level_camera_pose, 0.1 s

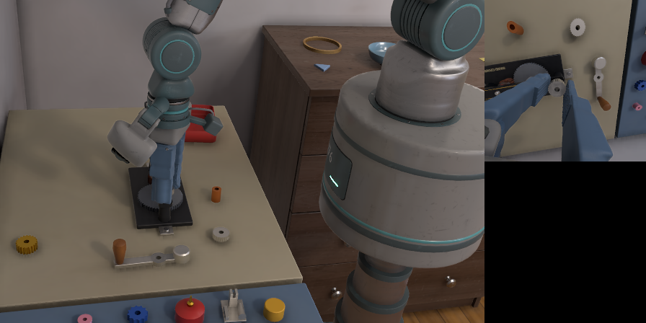R -75 582 824, -2 100 -6, -21 -6 -98, 27. Base. Camera 652, 5 52 85, 100 -10 0
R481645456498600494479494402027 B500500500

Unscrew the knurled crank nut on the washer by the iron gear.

R483645456502600493529493404019
